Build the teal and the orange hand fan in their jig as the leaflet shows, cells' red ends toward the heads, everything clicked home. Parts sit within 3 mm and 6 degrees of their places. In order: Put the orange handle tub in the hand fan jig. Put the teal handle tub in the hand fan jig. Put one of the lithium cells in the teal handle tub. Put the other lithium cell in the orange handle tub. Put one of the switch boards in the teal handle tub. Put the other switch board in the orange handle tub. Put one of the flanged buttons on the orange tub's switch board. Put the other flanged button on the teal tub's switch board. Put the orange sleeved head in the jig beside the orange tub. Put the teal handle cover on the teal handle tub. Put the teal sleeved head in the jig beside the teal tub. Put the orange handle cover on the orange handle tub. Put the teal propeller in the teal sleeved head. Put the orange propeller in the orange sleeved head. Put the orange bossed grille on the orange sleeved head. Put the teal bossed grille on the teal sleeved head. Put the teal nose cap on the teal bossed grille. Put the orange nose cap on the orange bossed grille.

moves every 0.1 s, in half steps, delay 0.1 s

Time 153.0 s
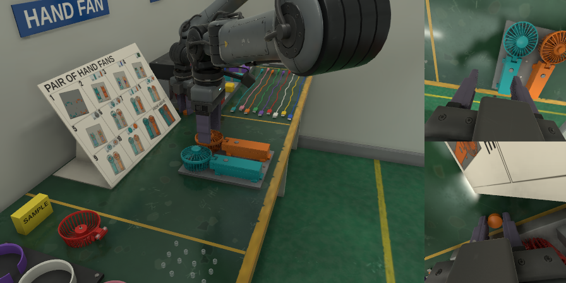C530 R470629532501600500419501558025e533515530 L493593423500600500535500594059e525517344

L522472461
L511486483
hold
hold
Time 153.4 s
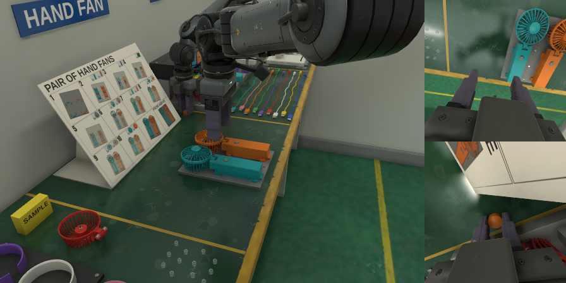C530 R470629532500600500419501558025e533515530 L498588415500600500535500594059e526511332

L498500499
R500498500
R501486498
R501472496
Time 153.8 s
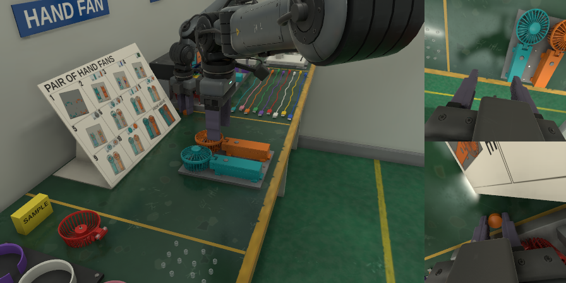C530 R470629532500600500419501558025e533515530 L497588415500600500535500594059e526511332

R505466487500504500500
R511470472500510500500
R516474455500520500500
R521476437500530500500
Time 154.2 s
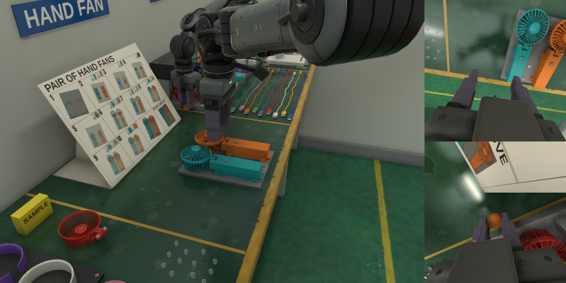C530 R471622528500600500422500563025e539515531 L497588415500600500535500594059e526511332

R525478422500540500500
R529480415500548500500
R529482415500552500500
R529482417500554500500
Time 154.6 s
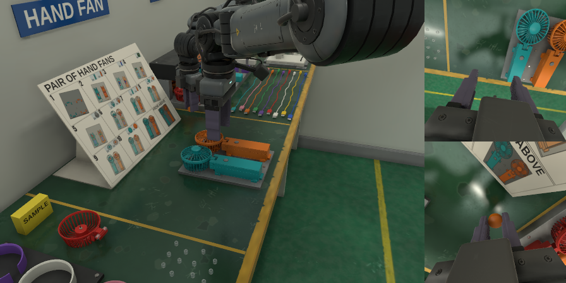C530 R477617510500600500447500585025e550520524 L497588415500600500535500594059e526511332

R526482418498556499500
R526482418498556499500
R526482418500556500500
R529482417500554500500
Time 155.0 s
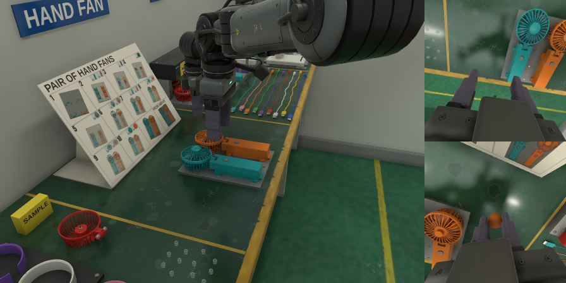C530 R483613492500600499487501599025e561523511 L497588415500600500535500594059e526511332

R529482415500552500500
R527482416500548500500
R524484423500536500500
R521490437500526500500
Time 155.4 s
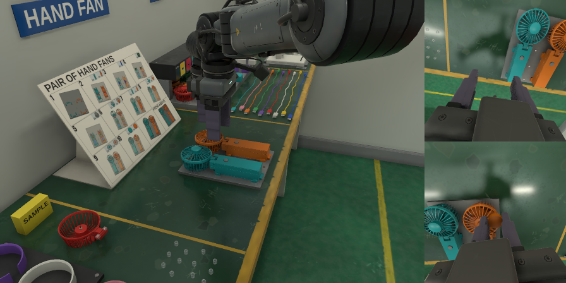C530 R489608473500600499525501597025e568523504 L497588415500600500535500594059e526511332

R515500461500516500500
R508510480500506500500
hold
R499502497
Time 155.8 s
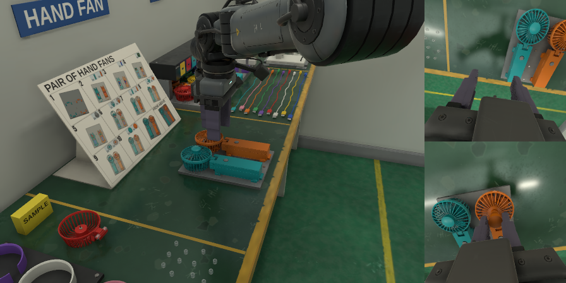C530 R491609465500600499535501594025e568523503 L497588415500600500535500594059e526511332

hold
hold
R500510500
R500518500
R498518499
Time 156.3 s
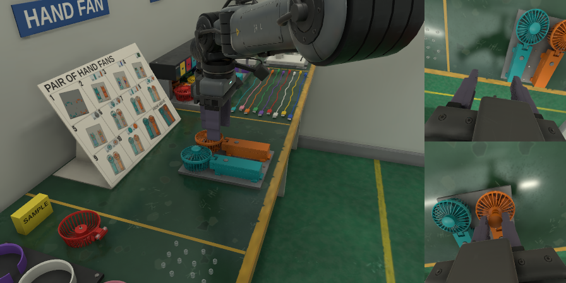C530 R491610465500600499535501594025e567523503 L497588415500600500535500594059e526511332

R498516499
R500512500
R500508500
R500506500
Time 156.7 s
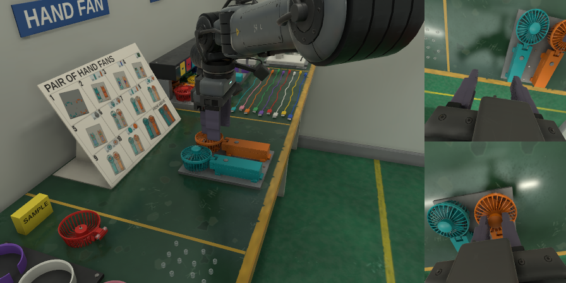C530 R491613465500600499535501594025e566524503 L497588415500600500535500594059e526511332

R500506500
hold
hold
hold
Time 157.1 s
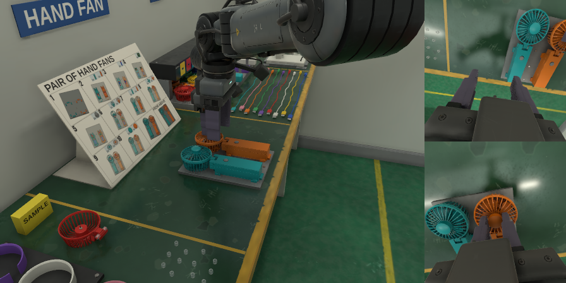C530 R491615465500600499535501594025e566524503 L497588415500600500535500594059e526511332

R502508501
R502516501
R502516501
R504520501
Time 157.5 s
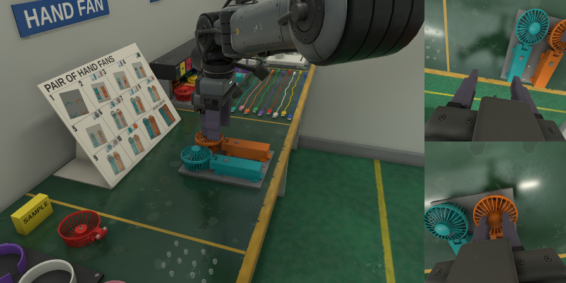C530 R491615465500600499535501594025e565524502 L497588415500600500535500594059e526511332

R504524501
R504526501
L501500498
hold
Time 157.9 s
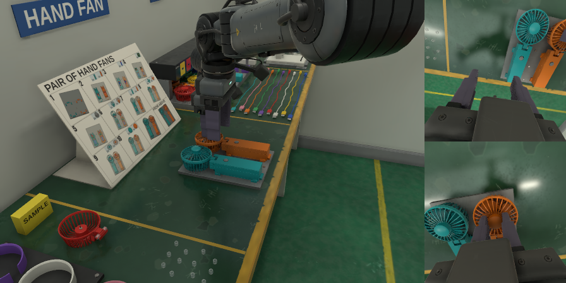C530 R491616465500600499535501594025e565524502 L497588415500600500535500594059e526511333

R504512501
R502502501
hold
R502502501
hold
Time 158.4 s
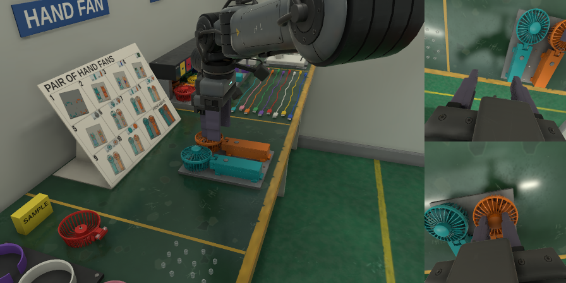C530 R491616465500600499535501594025e565524502 L497588415500600500535500594059e526511332

hold
R502498501
R502496501
hold
R499498502500502500510
hold
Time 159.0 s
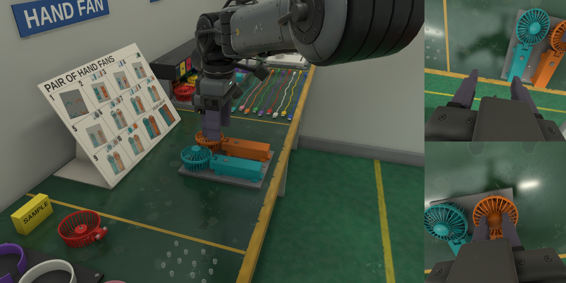C530 R491616465500600499535501594025e565524503 L498588415500600500535500594059e526511332

R500500500500500500500
hold
R500498500
R500484500
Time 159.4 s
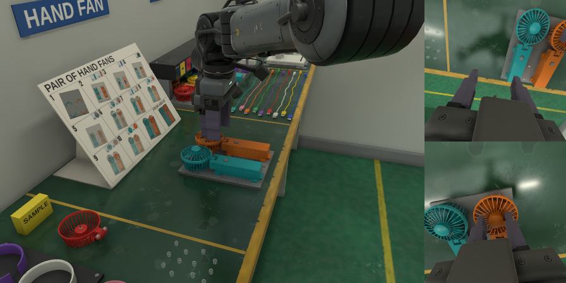C530 R491615466500600499536501593035e566524503 L497588415500600500535500594059e526511332

R502470501
R509464504
R520464508500500500525
R532464511
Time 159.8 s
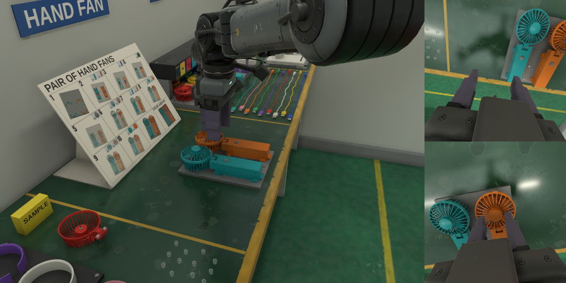C530 R492610466500600499535501594035e569523503 L497588415500600500535500594059e526511332

R544462515
R557456520
R571452526
R578448531
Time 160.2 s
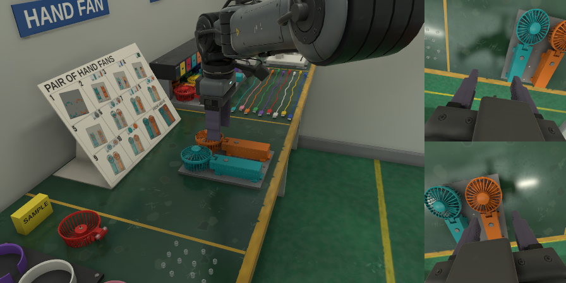C530 R502601469500600499535501594060e580519508 L497588415500600500535500594059e526511332

R579446529
R562458522
R541474516503500499500
R519488507
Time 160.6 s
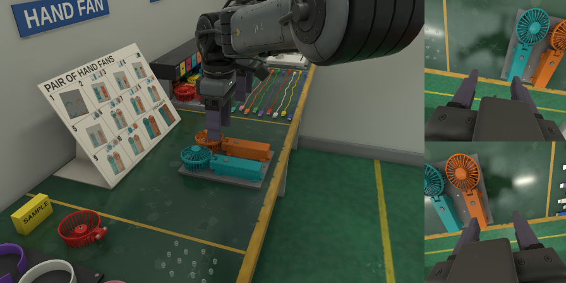C530 R518590475500600499535501594060e595510516 L498588415500600500535500594059e526511332

hold
R501500498
hold
hold
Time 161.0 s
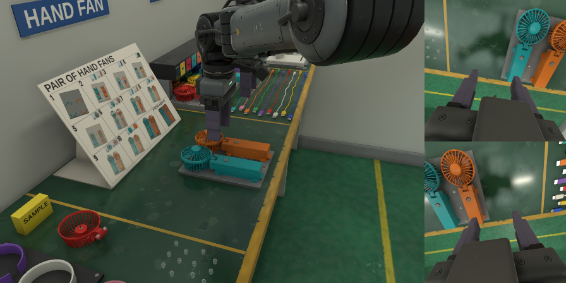C530 R520588476500600500535500593060e596508519 L498588415500600500535500594059e526511332

hold
hold
hold
hold
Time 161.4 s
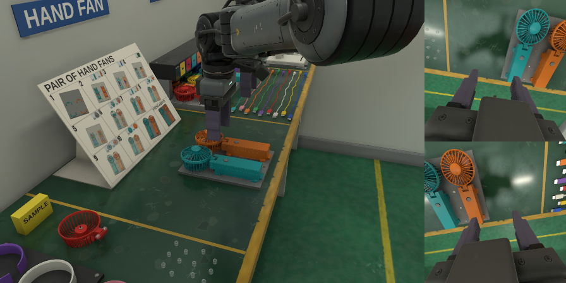C530 R520588476500600500535500593060e596508519 L498588415500600500535500594059e526511332

hold
hold
hold
hold
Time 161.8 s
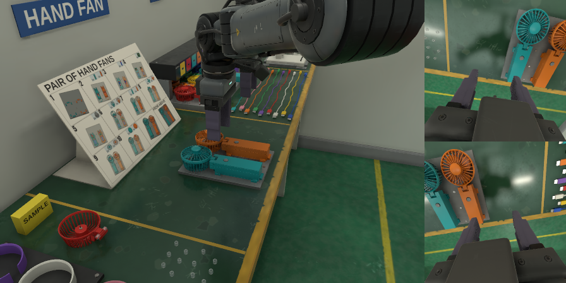C530 R520588476500600500535500594060e596508519 L497588415500600500535500594059e526511332

done
